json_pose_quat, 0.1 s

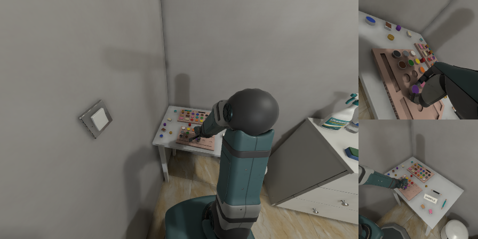R 512 -44 28, 0 -9 -100, 100 0 0, 11, tips 15 29 124, 15 65 125, 7 44 63. Base. Camera 22 160 687, 72 -11 -68, -15 -99 0
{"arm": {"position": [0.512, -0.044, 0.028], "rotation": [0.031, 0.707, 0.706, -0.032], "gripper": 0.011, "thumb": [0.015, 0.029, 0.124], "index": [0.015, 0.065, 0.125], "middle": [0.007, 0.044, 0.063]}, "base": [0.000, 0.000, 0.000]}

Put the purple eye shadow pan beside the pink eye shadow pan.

{"arm": {"position": [0.511, -0.044, 0.027], "rotation": [0.031, 0.707, 0.706, -0.033], "gripper": 0.014, "thumb": [0.015, 0.026, 0.124], "index": [0.015, 0.067, 0.125]}}
